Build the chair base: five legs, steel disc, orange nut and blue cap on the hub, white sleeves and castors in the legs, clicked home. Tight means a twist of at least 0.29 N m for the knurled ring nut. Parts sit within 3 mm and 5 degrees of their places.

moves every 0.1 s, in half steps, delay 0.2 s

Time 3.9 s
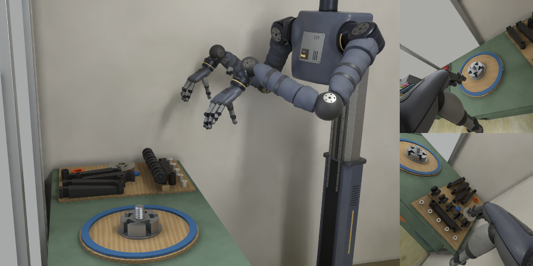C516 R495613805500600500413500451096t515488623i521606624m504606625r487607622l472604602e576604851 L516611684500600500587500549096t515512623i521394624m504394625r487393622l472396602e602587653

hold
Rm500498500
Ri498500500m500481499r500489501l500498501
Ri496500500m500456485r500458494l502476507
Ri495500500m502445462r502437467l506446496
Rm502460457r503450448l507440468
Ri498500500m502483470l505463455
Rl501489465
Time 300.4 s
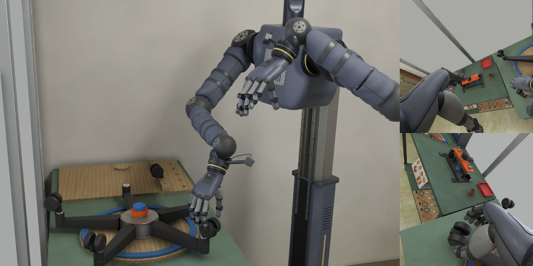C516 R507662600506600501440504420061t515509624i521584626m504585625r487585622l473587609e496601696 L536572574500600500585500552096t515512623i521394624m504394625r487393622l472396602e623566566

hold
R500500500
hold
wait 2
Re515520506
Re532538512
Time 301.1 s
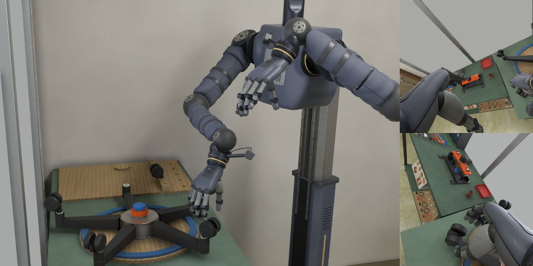C516 R507658600506600501440504420061t515509624i521584626m504585625r487585622l473587609e494599696 L536572574500600500585500552096t515512623i521394624m504394625r487393622l472396602e623566566

R502500500e542544513
Re545542511
Re547540508
Re550536507
Re538524504
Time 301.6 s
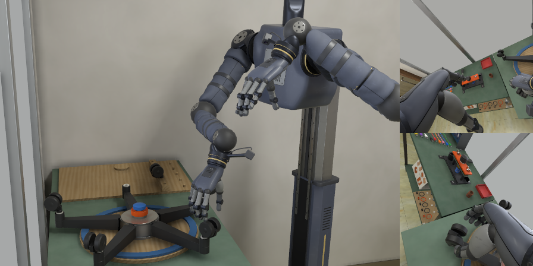C516 R508658600506600501440505420061t515509624i521584626m504585625r487585622l473587609e502608699 L536572574500600500585500552096t515512623i521394624m504394625r487393622l472396602e623566566

hold
hold
hold
R484498523500496500500t500503500i500499500m500499500r500498500l500499500e467496523
R469496550500490500500t500513499i499494499m500497499e454504552
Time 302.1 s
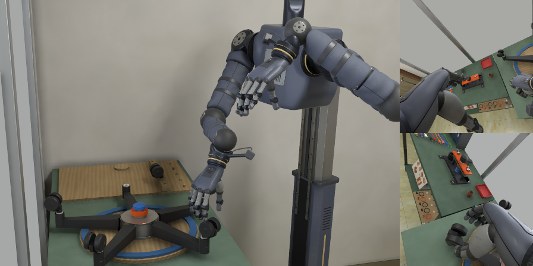C516 R508658600506600501440505420061t515509624i521584626m504585625r487585622l473587609e510613699 L536572574500600500585500552096t515512623i521394624m504394625r487393622l472396602e623566566

R453496579500486500500t500506500i500497500m500498500
R443500601500482500500t500498500i500501500
R436502612500480502500i500502500
R438502614500480502500
R442504615500480500500e452480622
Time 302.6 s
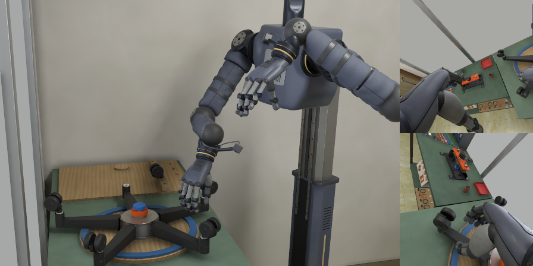C516 R498657615505600501448504415052t515516624i521581625m504583625r487583622l473586609e499615716 L536572574500600500585500552096t515512623i521394624m504394625r487393622l472396602e623566566

R444504616500480500500e456470623
R448504617500480500500e465462621
R449506619500480500500
R451506620500480500500
R455506621500480500500
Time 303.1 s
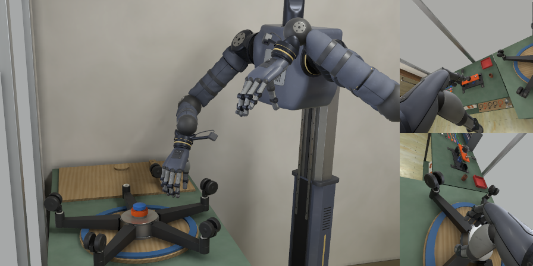C516 R481658646503600501465503406056t515511624i521582625m504583625r487583622l473586609e486609749 L536572574500600500585500552096t515512623i521394624m504394625r487393622l472396602e623566566

R457506621500480500500
R459506622500480500500
R463506623500480500500
R466508625500480500500
R470508626500480500500
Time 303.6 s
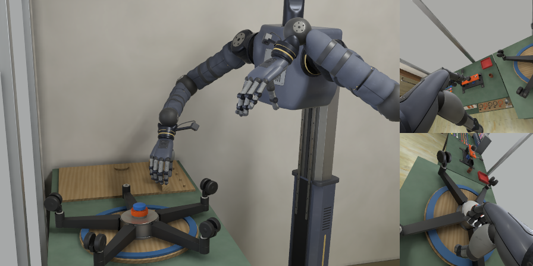C516 R468660679502600501484502401056t515511624i521582625m504583625r487583622l473586609e484593778 L536572574500600500585500552096t515512623i521394624m504394625r487393622l472396602e623566566

R472508625500480500500
R474508626500480500500
R478508626500478502500
R482508626498478501500
R484510626498480500500
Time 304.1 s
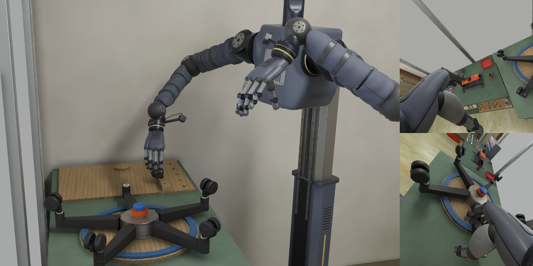C516 R459662713501600501502501400056t515511624i521582625m504583625r487583622l473586609e488575797 L536572574500600500585500552096t515512623i521394624m504394625r487393622l472396602e623566566

R487510623500480500500
R491510615500480500500
R493510591500484500500
R496510563500490502500
R498506531
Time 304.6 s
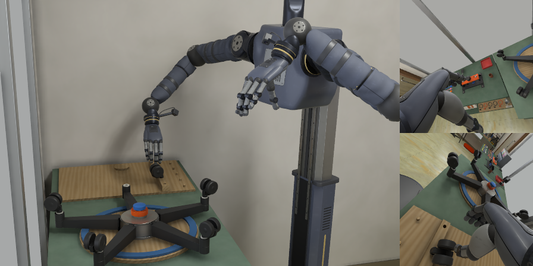C516 R455664744500600501519500402056t515511624i521582625m504583625r487583622l473586609e494566805 L536572574500600500585500552096t515512623i521394624m504394625r487393622l472396602e623566566

R500502508500498500500
hold
hold
R503516497500490500500
R503532495500480498500
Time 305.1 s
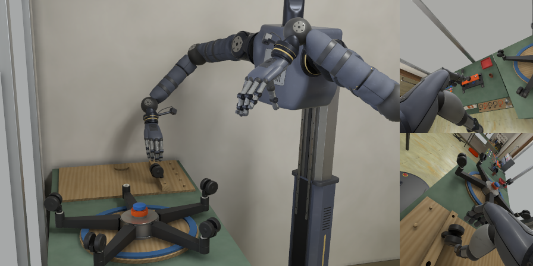C516 R454666755500600500526500403056t515511624i521582625m504583625r487583622l473586609e495565806 L536572574500600500585500552096t515512623i521394624m504394625r487393622l472396602e623566566

R501544494502482499500
R499548496502490500500e489538479
R500540498
R500526500
R501514502
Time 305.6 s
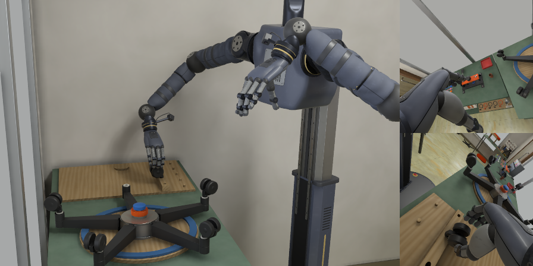C516 R454674754501600500537500407056t515511624i521582625m504583625r487583622l473586609e493574802 L536572574500600500585500552096t515512623i521394624m504394625r487393622l472396602e623566566

hold
R500500500
hold
Rt500505500i500496500m500496500r500496500l500495500
Ri500495500m500495500r500495500l500494500
Rt500505500i500495500m500495500r500495500l500495500
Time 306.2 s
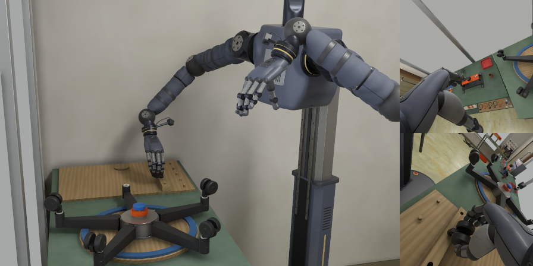C516 R454678754500600501537500407056t515511624i521582625m504583625r487583622l473586609e493576801 L536572574500600500585500552096t515512623i521394624m504394625r487393622l472396602e622566566

Rt500504500i500495500m500495500r500495500l500495500
Rt500499500i500500501m500499500r500494500l500495500
Rt501513498i500495499m500497499
Rt502528494i500488498m500494498r501497499
Rt502536490i500482496m500491497r501494498
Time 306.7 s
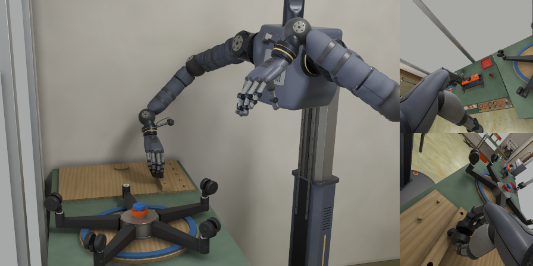C516 R454678754500600501537500407048t516514624i521577626m504577626r487576622l473576609e493576801 L536572574500600500585500552096t515512623i521394624m504394625r487393622l472396602e622566566

R500496500
R500476498t502535490i499480496m500489498l500497500
R499456496500502500500
R491450485500514500500
R484456473498528501500t501536489
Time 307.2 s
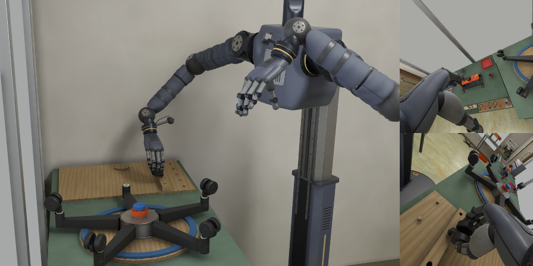C516 R454675754500600501537501407044t517517624i521576625m504576625r487575621l473574609e493575801 L536572574500600500585500552096t515512623i521394624m504394625r487393622l472396602e622566566

R476468463498540501500
R470480455500548502500
R469484453500552502500
R469484453500554502500
R471486453500552502500
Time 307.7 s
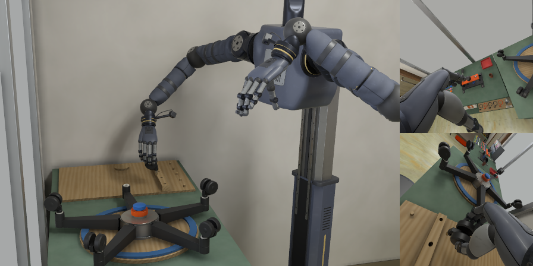C516 R448666745499600500504500400044t517517624i520576625m504576625r487575621l473572609e494568804 L536572574500600500585500552096t515512623i521394624m504394625r487393622l472396602e622566566

R473488454500550502500
R475488459500544502500e484492490
R480490466500536502500
R481490470500532502500
R483492469500534502500
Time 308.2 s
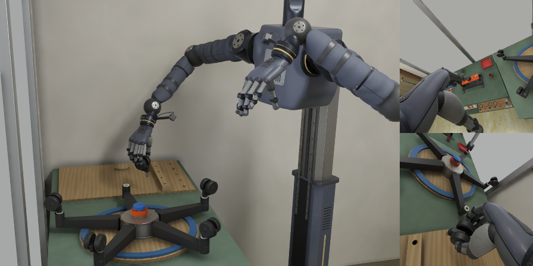C516 R441663733498600501460500408044t517517624i520576625m504576625r487575621l473572609e491566803 L536572574500600500585500552096t515512623i521394624m504394625r487393622l472396602e622566566

R482492466501536502500e502530492
R478492465501538502500t500536489m500489497r500495499
R473492462501544502500
R468490455501550502500
R467492452501554502500
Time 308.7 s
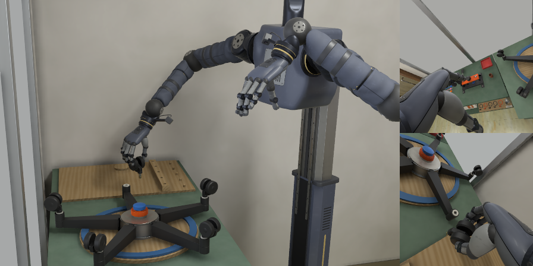C516 R437661725497600502436500423044t517517624i520576625m504576625r487575621l473572609e490571800 L536572574500600500585500552096t515512623i521394624m504394625r487393622l472396602e623566566

R467490452501554502500
R474494458501546502500
R480500466501536502500
R488502481502522500500t499536489m501489497
R496500493500508500500
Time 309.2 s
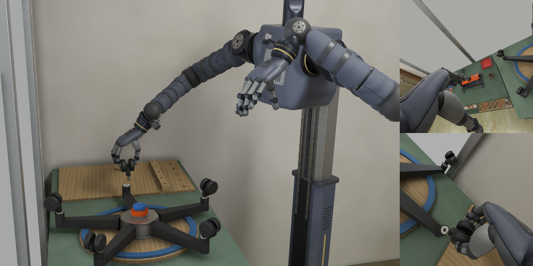C516 R428659712497600505407499464044t516517624i520576625m504576625r487575621l473572609e488587790 L536572574500600500585500552096t515512623i521394624m504394625r487393622l472396602e623566566

hold
hold
hold
R500508500498496501500
R500516500496492501500t503549479i500473492m501485495r501493499
